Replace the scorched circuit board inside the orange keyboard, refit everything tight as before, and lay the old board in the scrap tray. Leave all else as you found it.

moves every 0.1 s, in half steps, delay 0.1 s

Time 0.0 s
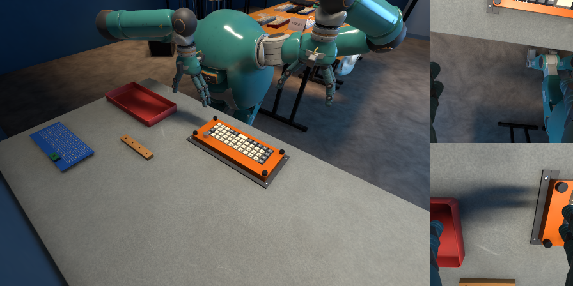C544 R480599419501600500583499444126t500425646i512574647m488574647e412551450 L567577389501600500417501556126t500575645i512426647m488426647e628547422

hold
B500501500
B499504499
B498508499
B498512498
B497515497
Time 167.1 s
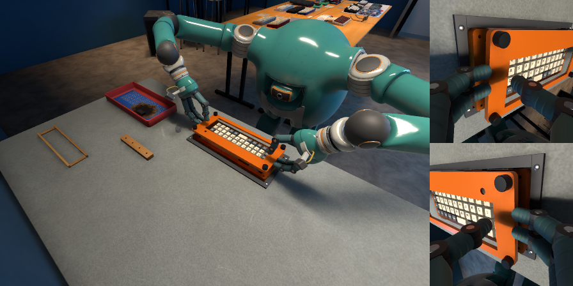C544 R492609398548579461439562550021t500481646i512519647m488519647e452561495 L546609352452579538438438549021t500519645i512481647m488481647e648570334

Ri500481493
R518496487497498494500m500482493 L485500515506502505500
R517498484499498493500 L487506516510502503500
R517502484499498493500i500481493m500482493 L487510516e488508496
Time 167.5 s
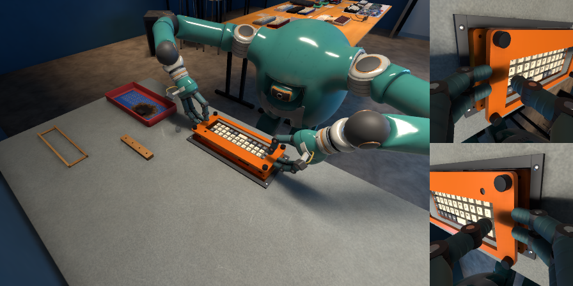C544 R492609398549579462440562551021t500481646i512519647m488519646e452561495 L546610352453578540438438548020t500519645i512482647m488482647e648571333

R516506486i500481493e497504487 L485510515e495502497
R518506487495498493500e498500490 L485506517e495504497
R518502487i500481493m500482493 L485504517e490508497
R517502489 Le495510497
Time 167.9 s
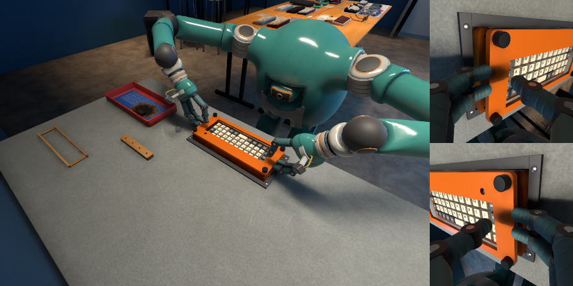C544 R491611398550578463440562551021t500481646i512519647m488518646e452561494 L547612352453579540437438547020t500519645i512482647m488482646e648571333

Ri500480493m500481493
hold
R520496488
Rm500482494
R520498488 L485500517i500518493
R520502488 L486504518
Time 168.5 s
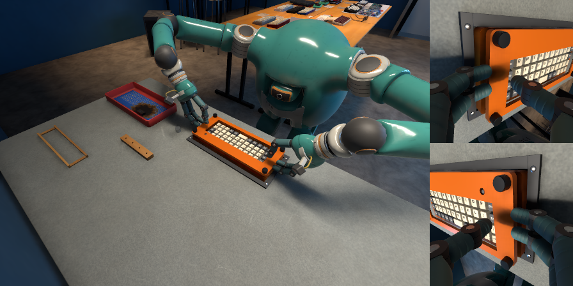C544 R491611398550578463440562551020t500481646i512518646m488518646e452562494 L547613352453579540437438547020t500519645i512482647m488482646e648571333

R520508488 L486508518
R520510488 L485510517
R520510488 L485510517i500518494
R519508490 L485508517m500517494
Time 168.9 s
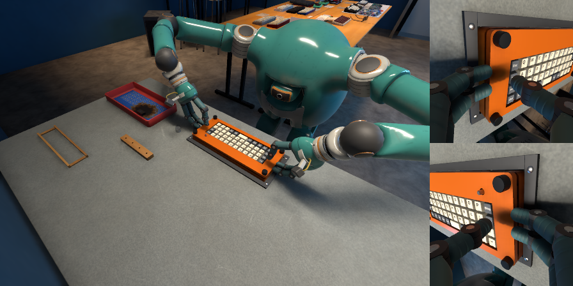C544 R491614398550578463440562551020t500481646i512518646m488518646e452562494 L547616352453579540437438547020t500519645i512482646m488482646e648572334

R519506490m500481494 L485504517
R520502488
Rm500483495
Lm500516495
Rt500499500i500483494m500484495 Li500516495
R516502490m500485496 L486502513
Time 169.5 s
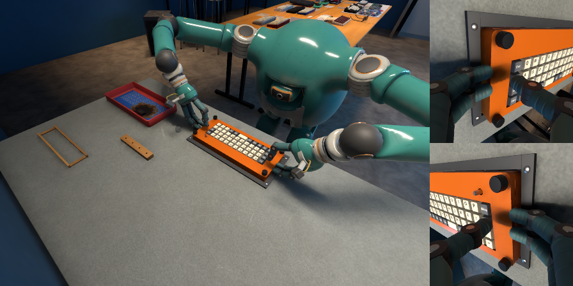C544 R491615398550578463440562551019t500481646i512516646m488516646e452563494 L547616352453579540437438547019t500519645i512483646m488483646e649572334

R510504494i500484495 L494504508m500515496
R505504498i500485495m500486496 L498506504
R501504503i500488496m500489497 L502504501i500513496m500512496
R495502504i500491496m500492497 L505500498i500509497m500508497
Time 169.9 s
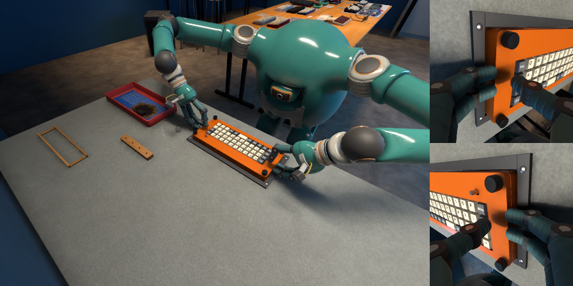C544 R490616399551577462441563550013t500480646i512510645m488510645e452563495 L548617351452577541439437547012t500519645i512490644m488490645e650572334

R492498507i500494497m500496498 L510498494i500506498m500505498
R489492508i500499499m500500499 L511492492i500501499m500501500
R489484508i500508503m500509503 L508486493i500492503m500491503
R494476503498492508500i500512504m500512503 L505480496500496496500i500488504m500488504
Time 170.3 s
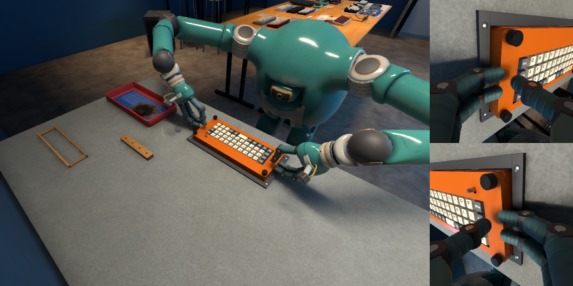C544 R488614401552576461442564549010t500480646i512506643m488508643e452562498 L550616350451577542439436547009t500519645i512493643m488493644e652571335

R500470500496480521500i500512504m500511503 L501476498498492490500i500489503m500489503
R502468496490462533500 L500472500497488480500i500493502
R500468496482442540500 L498468499496482473500
R497478492473426543500 L494474499501470471500
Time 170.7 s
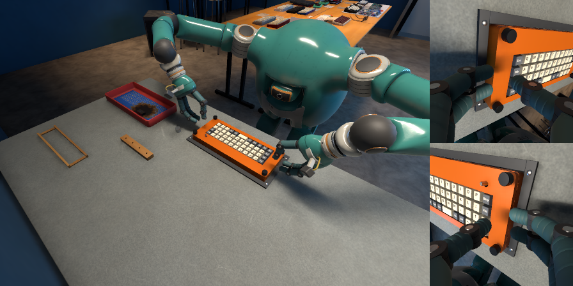C544 R488607401543584468417551524021t500480646i512518647m488518646e452560493 L550610349458583536427446541019t500519645i512483647m488483646e648568334

R498494490470416541500 L492488498508458471500i500499500m500499500
R499502488469410538500e498504470 L491498495512452472500
R499502488469408538500e499502472 L491502495512452472500
R498500490470408536500e500506470 L491502495511450474500
